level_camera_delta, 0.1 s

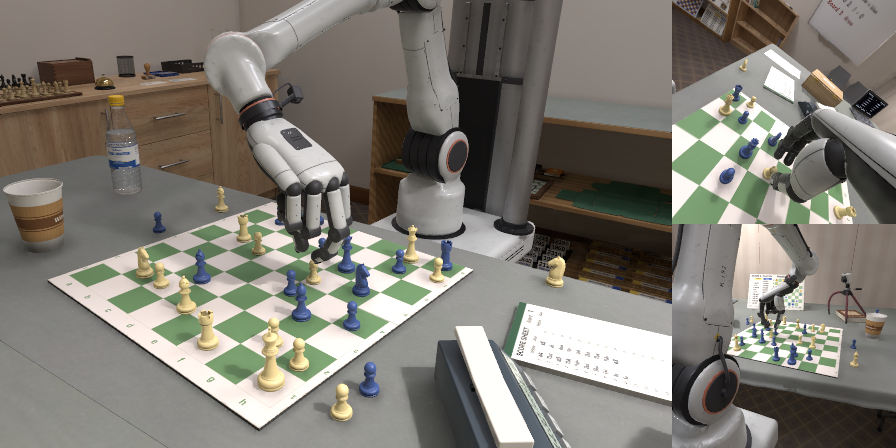R -29 345 754, 0 100 0, 77 0 -64, 22, tips 21 45 177, 34 88 178, 9 88 177, -14 57 94, -30 56 85. Base. Camera 415, 1 38 92, 100 -2 0

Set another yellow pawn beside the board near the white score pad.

R501517501500500500499t500502500i500498500m500499500r500500499l500500500 B500500500
